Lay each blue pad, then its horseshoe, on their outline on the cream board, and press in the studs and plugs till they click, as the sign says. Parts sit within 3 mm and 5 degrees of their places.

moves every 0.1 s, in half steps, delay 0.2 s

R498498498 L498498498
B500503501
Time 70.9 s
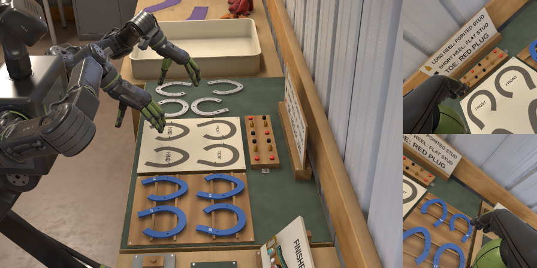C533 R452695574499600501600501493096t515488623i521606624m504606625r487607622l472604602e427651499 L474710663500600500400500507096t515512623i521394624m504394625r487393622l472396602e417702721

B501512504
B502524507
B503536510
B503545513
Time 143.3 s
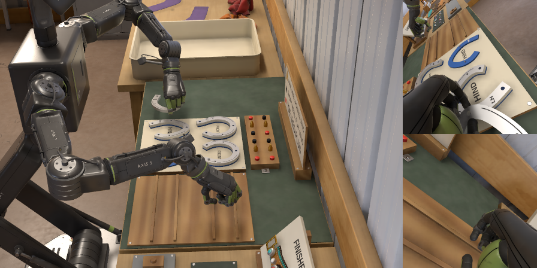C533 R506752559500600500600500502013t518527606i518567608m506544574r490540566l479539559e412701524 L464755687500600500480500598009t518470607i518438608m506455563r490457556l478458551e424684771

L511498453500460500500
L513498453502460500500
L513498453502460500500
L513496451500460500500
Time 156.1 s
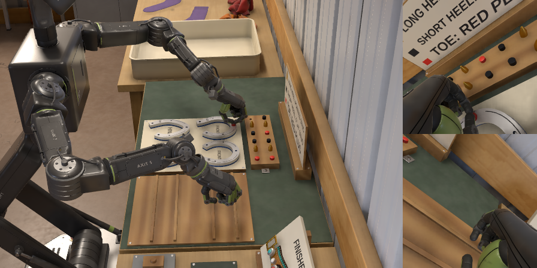C533 R506752559500600500600500503013t518527606i518567608m506544574r490540566l479539559e412701524 L520759675500600500401500484000t517460606i519448607m507456574r490460566l478461560e453696735

L495534506t505475482i506523481m500500497r500500497l501500497
L495534506m500500497r500500497l501500497
L495530508i505522482m500500497r500500497
L495516508m500500497r500500497l500500498
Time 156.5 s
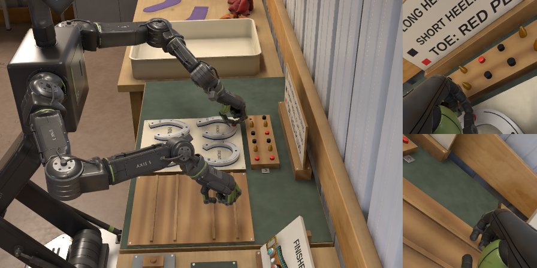C533 R506752559501600500600499503013t518527606i518567608m506544574r490540566l479539559e413701524 L520760675501600499401501484000t517460604i520450605m507456571r490460563l479461557e453697735

L495496508m500500497r500500497l500500498
L495476506m500500497l500500498
L495460506t505475480m500500497r500499497l500499498e502476502
L496464502500500498500m500500497l500499498
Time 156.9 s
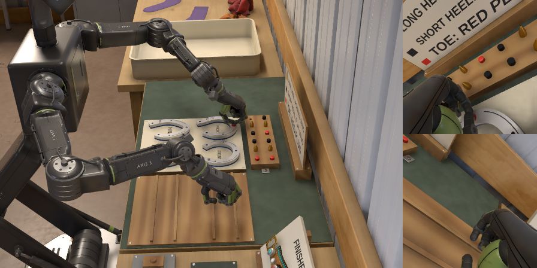C533 R506753559500600500600500503013t518527606i518567608m506544574r490540566l479539559e413701524 L520759675499600500401499483000t517459605i520450607m507456567r490460560l479461554e453696735

Lt505476481i505521481
Lt505477482i505521482m500499498r499499499l500499499
Lt505477483i505520483
L498498502m500499500r500498499
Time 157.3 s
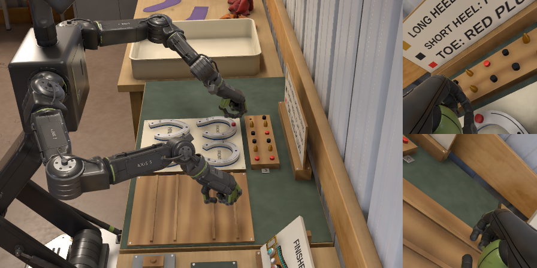C533 R506752559500600500600500503013t518527606i518567608m506544574r490540566l479539559e412700524 L519754676500600500401500483000t517459606i520450607m507456564r490459557l479460552e453693736

hold
Lt504481486i504517486m500499498r500499498l500499499
Lt503486489i503513489r499499498l500499498
Lt503489491i503510492m500499497r499499498
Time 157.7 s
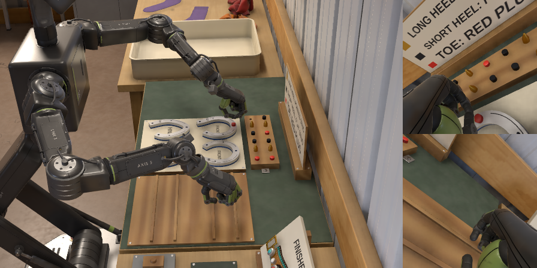C533 R506752559500600500600500503013t518527606i518567608m506544574r490540566l479539559e412700524 L519754676500600500401500483000t517459606i519450607m507455563r490457556l478459551e453693736

L502498504t502491492i502508493
L517494510t501496495i501502496m500501502r500501501l500501501
L534492517t500508499i499489500m500501506r500502506l501501503
L556492526t500516502i498481502m499502508r500503510l501502506
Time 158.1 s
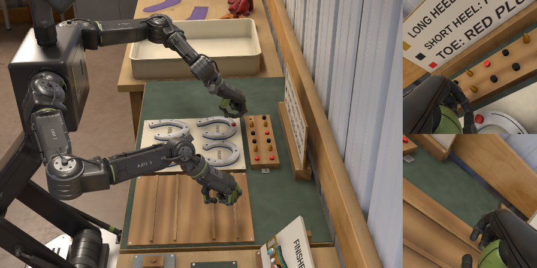C533 R506752559500600500600500503013t518527606i518567608m506544574r490540566l479539559e412700524 L521754676500600500401500483000t517459605i520449606m507454561r490457555l478458550e453693736

L575496535t500516504m499501510
L582498540t500509502m500501508
L579502538i500498501m500500505r500500502l500500502
L563512530t500500499r500500502
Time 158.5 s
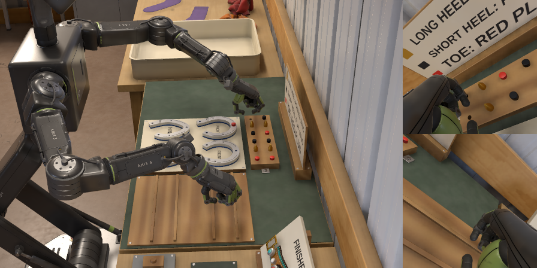C533 R506752559500600500600500503013t518527606i518567608m506544574r490540566l479539559e412700524 L536753683499600500401499483016t517475607i518431608m506456572r490460564l478460556e455694730

L546524523t500499500i500501500l500500502
L523530512e505514470
L506532505t500499500l500500502
L498518504t500499500i500501500
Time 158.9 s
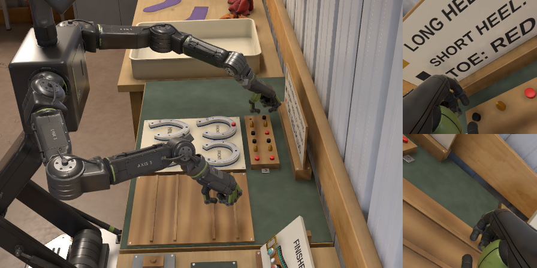C533 R506752559500600500600500503013t518527606i518567608m506544574r490540566l479539559e412700524 L547758688499600500401499483016t517475606i518432608m506456574r490460566l478460558e456698722

L496504502
Lt500499500i499502500l501501501
hold
L498500500t500496500i500505500
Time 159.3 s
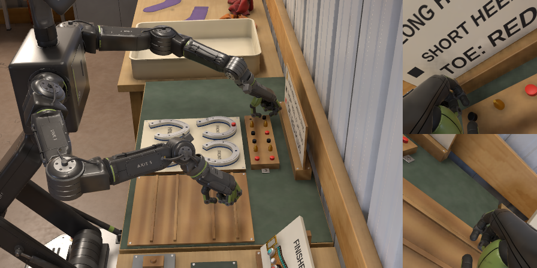C533 R506752559500600500600500503013t518527606i518567608m506544574r490540566l479539559e412701524 L547761688500600500401500483014t517473606i517433608m506456574r490460566l478461560e456699722

L496504500i501505500
L496508502t501496500i501506500
L496506502i501506500
L496502502t500498500i500506500
Lt500498500i501506500
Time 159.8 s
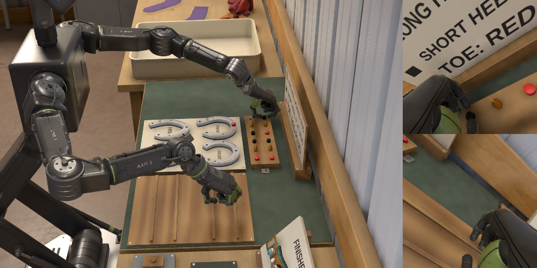C533 R506752559500600500600500503013t518527606i518567608m506544574r490540566l479539559e412701524 L547762688500600500401500483007t518469607i518439608m506456574r490460566l479461560e456700721

Lt499497500i500503500
L498498502t500497498i501504497m500500499r500500499l500500499
Lt501492495i502508494m500500497r500500497l500500497
Lt501489494i502511492l501500497
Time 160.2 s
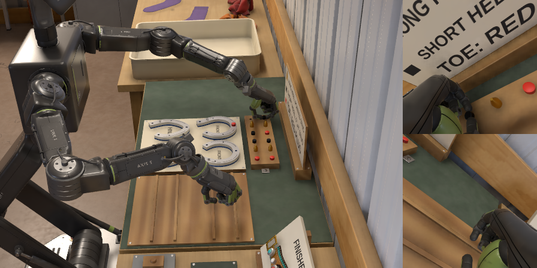C533 R506752559500600500600500503013t518527606i518567608m506544574r490540566l479539559e412701524 L547763688500600500401500483003t517468607i518443609m506456574r490460566l479461560e456700722

Lt501495497i501508495m500500497r500500497l501499497
L498492502m500500497r500500497l501499497
L498486502m500500497
L496470502m500500497r500500497l500500498
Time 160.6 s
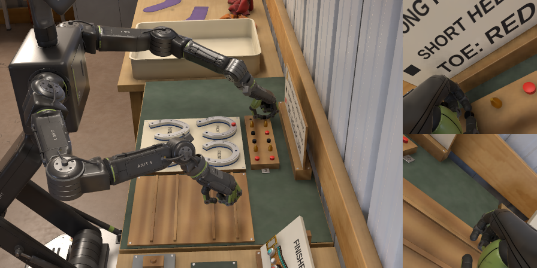C533 R506752559500600500600500503013t518527606i518567608m506544574r490540566l479539559e412701524 L547763688499600500401500483003t518467606i518442608m506456570r490460563l479460556e456700722

L488456499
L462452494500498500500m500500497r500499497l500500498
L431462487
L411474481500496500500t500494497i502509495m500500497r500499498l500499498e485478555
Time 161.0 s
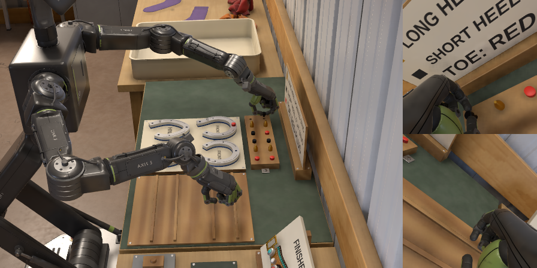C533 R506752559500600500600500503013t518527606i518567608m506544574r490540566l479539559e412701524 L545756687500600500401500483003t518467606i518443608m506456567r490460560l479460554e456696726

L402486476t500492496i502510494m500499498r500499498e483480549
L400494476500496502500t500490495i502512493m500499498e486486537
L398500476500496502500t501489493i503513491r500499499l500499499
L398498474500496502500t501487492i503515490r500499499
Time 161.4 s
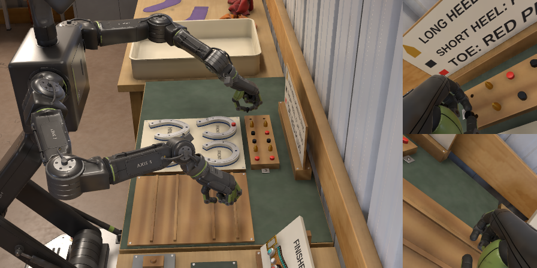C533 R506752559500600500600500503013t518527606i518567608m506544574r490540566l479539559e412701524 L526751682501600500402501481003t518467606i518443608m506456564r490459557l478459552e452691738

L398500476500496502500t501486491i504516489r500498499
L396500476500496502500e495502510
L396500476500496502500e498500504
L398500474500496502500e503504494
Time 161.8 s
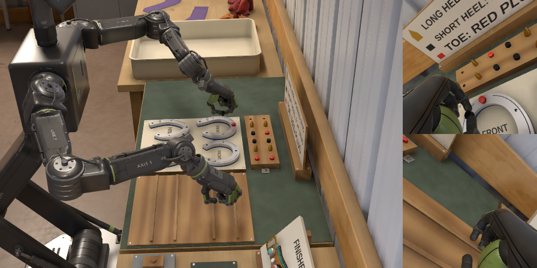C533 R506752559500600500600500503013t518527606i518567608m506544574r490540566l479539559e412700524 L505751677500600500403500478003t518467606i518442608m506455563r490457556l478458551e450692742

L398502474502496502500e507508487
L396502474502496502500e510510481
L396498474e513508469
L400498474500496500500e518504462
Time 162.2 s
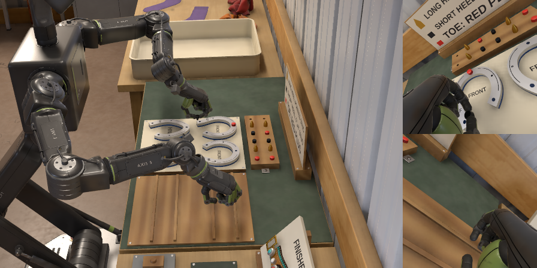C533 R506753559500600500600500503013t518527606i518567608m506544574r490540566l479539559e412700524 L483751671500600500403500475003t518467606i518442608m506455563r490457556l478458551e451693740

L404504477e521494452
L412506479502496502500e524474444
L425516483e520468436
L457530492e513478453
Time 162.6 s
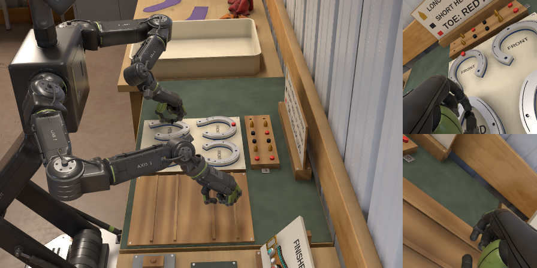C533 R506752559500600500600500503013t518527606i518567608m506544574r490540566l479539559e413701524 L462752665501600500404501473003t518467606i518442608m506455563r490457556l478458551e455691730

L484534498e504500476
L496522502t501488493i503515490e501512492
L498506502t500492495i502511493m500500499e500504498
Lt500495497i502508495
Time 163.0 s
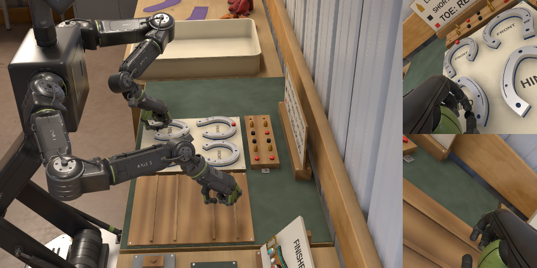C533 R506752559500600500600500503013t518527606i518567608m506544574r490540566l479539559e413701524 L454758663500600501404500471003t518467606i518442608m506455563r490457556l478458551e457690724

hold
hold
L500500498m500500501
L502500496
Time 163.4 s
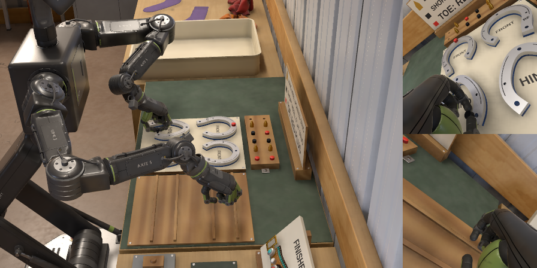C533 R506752559500600500600500503013t518527606i518567608m506544574r490540566l479539559e413701524 L454758663500600500404500472003t518467606i519442608m506455562r490457556l478458551e457690724

L502500498
L500502502
L498506502
L498508502
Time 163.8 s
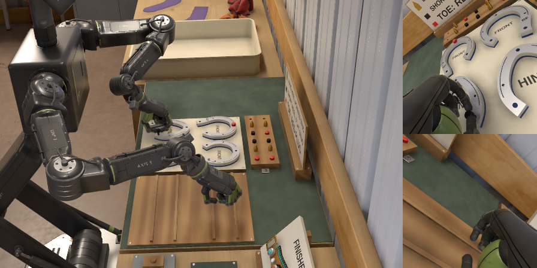C533 R506752559500600500600500503013t518527606i518567608m506544574r490540566l479539559e413701524 L455759662500600500404500472003t518467606i520442608m506455563r490457556l478458551e457690724

hold
hold
hold
L498502502t500498499i500504498
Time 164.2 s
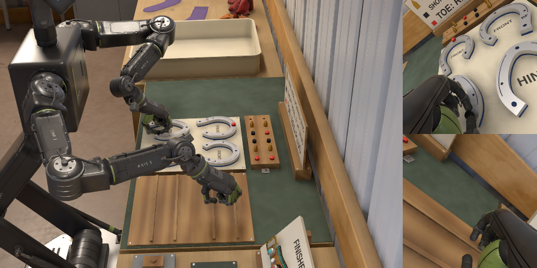C533 R506752559500600500600500503013t518527606i518567608m506544574r490540566l479539559e413701524 L455760662500600500404500472003t518466606i520442608m506455563r490457556l478458551e457691723

L498506502t501500500i500501500
L498506502t500502500i500498500
Lt500505501i500496500
L498498502i500496500
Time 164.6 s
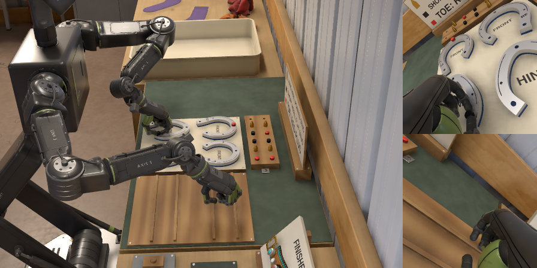C533 R506752559500600500600500503013t518527606i518567608m506544574r490540566l479539559e413701524 L455761662500600500404500472004t518467606i519442609m506455563r490457556l478458551e457692723

L500494502t500502500i500495500m500500502r500501501l500501501
L500484502t499499499i499497499m500501506r500501502
L498478502m500502507r500502506l501502505
L498484502m500501507r500501504l501501504
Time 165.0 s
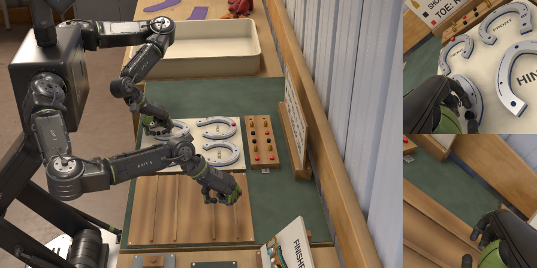C533 R506752559500600500600500503013t518527606i518567608m506544574r490540566l479539559e413701524 L455760662500600500404500472010t518471607i519436608m506456565r490458557l478459551e457691724

Li499500500m500500505r500501506l501502504
Lm500499504r500501505l501501503
Lm500500502
L498498502t500495500i500505500l500500503
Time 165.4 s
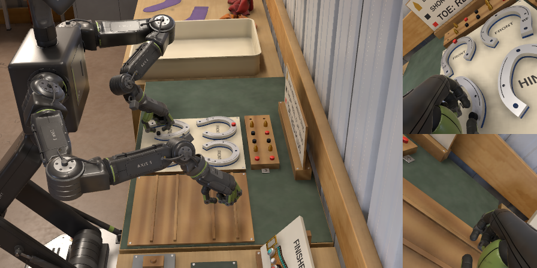C533 R506752559500600500600500503013t518527606i518567608m506544574r490540566l479539559e413701524 L455758662500600500404500472009t517470606i518436608m506457573r490459564l479461557e457690724

hold
Li501505500
Li501505500
Lt500499500i501505500
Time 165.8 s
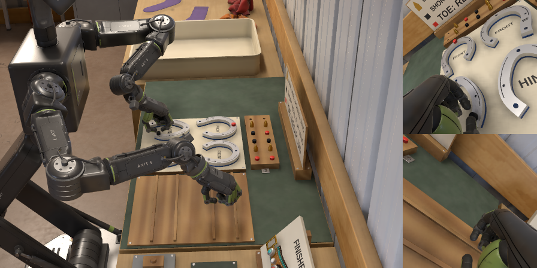C533 R506752559500600500600500503013t518527606i518567608m506544574r490540566l479539559e413701524 L455758662500600500404500472002t517465606i518440608m506457574r490460566l479461560e457690724

Lt500499500i500505500
Lt500498500i500505499
Lt500497500
Lt500497500i500503500
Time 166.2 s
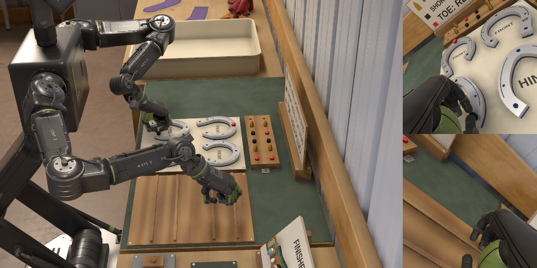C533 R506752559500600500600500503013t518527606i518567608m506544574r490540566l479539559e413701524 L455758662500600500404500472000t517464606i519446608m506457574r490460566l479461560e457690724

Lt500496500
L498500502t500496500i500501500
L500506504t500496500
L500512504t501498498i501503498m500500499r500500499l500499499
L500516504m500500497r500500497l501499498
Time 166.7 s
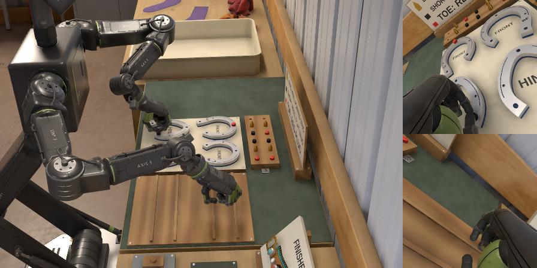C533 R506752559500600500600500503013t518527606i518567608m506544574r490540566l479539559e413701524 L455758662500600500404500472000t517460607i519448608m506457574r490460566l479461560e457690724

L498524504t502489493i502512493l501500498
L496528504t503479487i504519486m500500497r500500497l500500497e501510492
L496532504t505474482i505523482m500500497r500500497e501512492
Lm500500497l500500498
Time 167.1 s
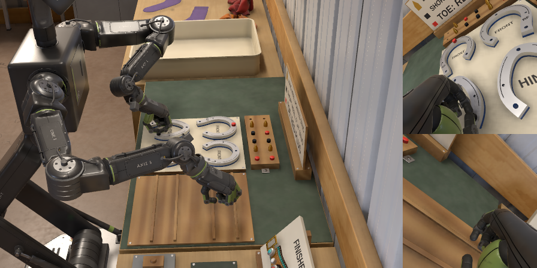C533 R506752559501600500600499503013t518527606i518567608m506544574r490540566l479539559e413700524 L455760663501600500404501472000t517460604i520449605m506457571r490460563l479461557e457691724

L498530504m500500497r500500497l501499498
L498514504m500500497l501499498
L498494504m500500497r500499497l500499498
L498474504m500500497l500500498
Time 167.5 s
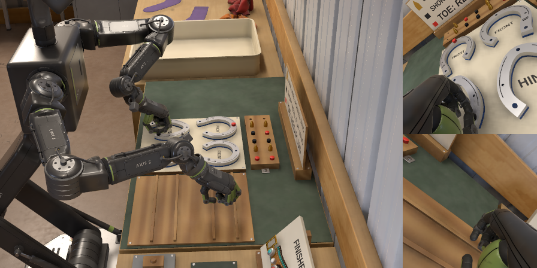C533 R506752559501600500600499503013t518527606i518567608m506544574r490540566l479539559e413700524 L455760662501600500404501472000t517460604i520449605m507457567r491460560l479460554e457691724

Re500500500 L496460504t505475480i505523480m500499498r499499498l500499498e500462498
L494468503t504479484i504519484r499499499e501464494
Lt504480486i504518486r499498499
Lt504479485i504518485r500499500
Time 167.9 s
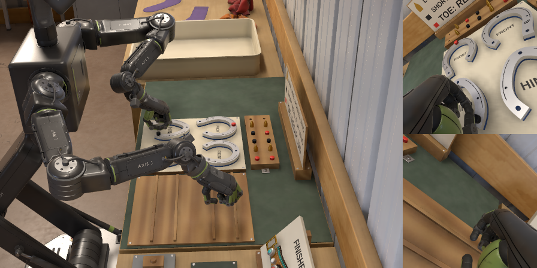C533 R506752559500600500600500503013t518527606i518567608m506544574r490540566l479539559e413700524 L455755663500600500404500472000t517459606i520450607m507456564r490459557l479459552e457685724

Lm500500501
Lr500500501l500500501
R498496502 Ll500500501
L500494502t504482487i504515487m500500497r500499498l500499498
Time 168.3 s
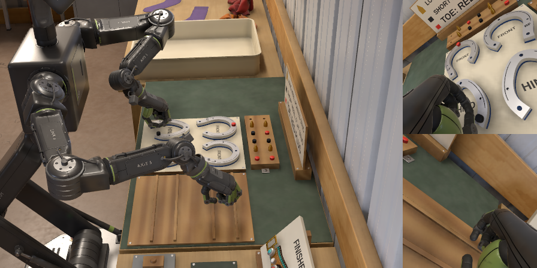C533 R506752559500600500600500503013t518527606i518567608m506544574r490540566l479539559e413700524 L455754663500600500404500472000t517459606i520450607m507456564r490458557l479459552e457685724

L502490502t503486490i503512490l500499498
Lt502489491i502509492
Lt502492494i502507495m500499497r500499498l500499498
Lt501498497i501502498r499499498
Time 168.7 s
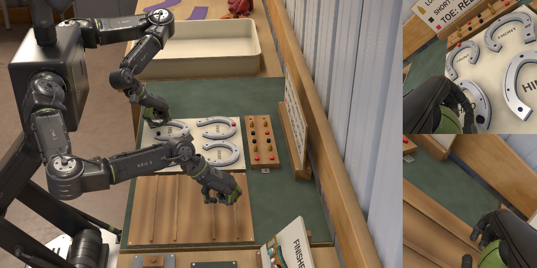C533 R506752559500600500600500503013t518527606i518567608m506544574r490540566l479539559e413700524 L455753663500600500404500472000t517459606i519450607m507456562r490457555l478458550e457684724

Lt501501499i501499500m500499499
L504498504t501502499i501498500m500499502r500500501l500501501
L525496507498500498500t500506500i500493501m500501505r500500503l501502503
L551494509498498498500t499512501i498487501m500501508r500503508l502503506
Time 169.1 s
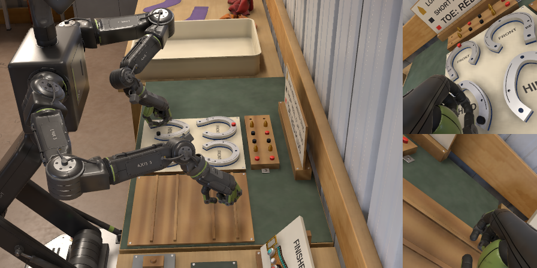C533 R506752559500600500600500503013t518527606i518567608m506544574r490540566l479539559e413700524 L455753663500600500404500472000t517460605i520448607m507455560r490456554l478457549e456684725

L575494513t499513501i498484501m500501509r500503509l501502506
L591494515500498500500t500509501i498489501r500502505e491484533
L601496518i499496500m500500506r500500502e491484527
L605498518498498500500t500500501m500501504r500500502l500500502e492494519
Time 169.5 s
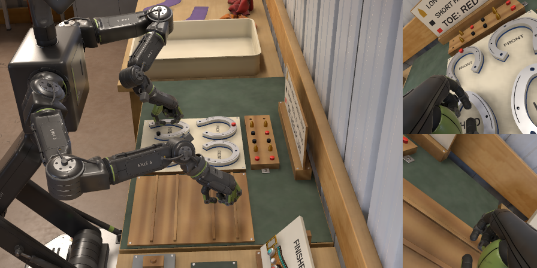C533 R506752559500600500600500503013t518527606i518567608m506544574r490540566l479539559e413700524 L468752665500600500404500471013t517473606i519434608m507456569r490460562l479460555e455682731

L603500518t500499500e495500512
L603496516500498498500t500499500r500500502l500500502e500504502
L603494516500498498500r500500502e505506488
L603498516i499501500e508506481
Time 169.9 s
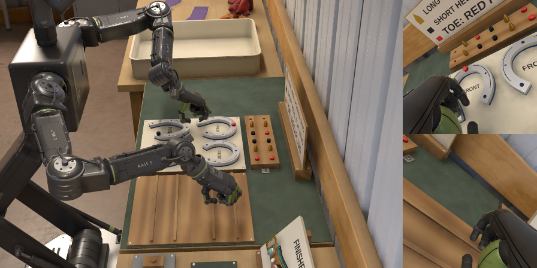C533 R506752559500600500600500503013t518527606i518567608m506544574r490540566l479539559e412700524 L492752669499600500405499469015t517474606i518432608m507457574r490460564l478460558e454681734

L603500516498498498500t500499500l501500501e508506477
L603500518i500501500
L599500516500498498500l500501501
L593504515l500501501
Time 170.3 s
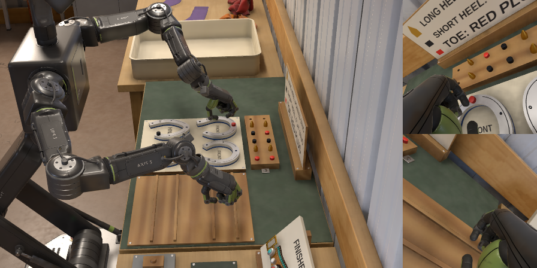C533 R506752559500600500600500503013t518527606i518567608m506544574r490540566l479539559e412700524 L515752672500600500405499468014t517473606i517433608m507457574r490460566l479460559e455683729

L575518511498498498500
L554530507
L524538502
L504536500
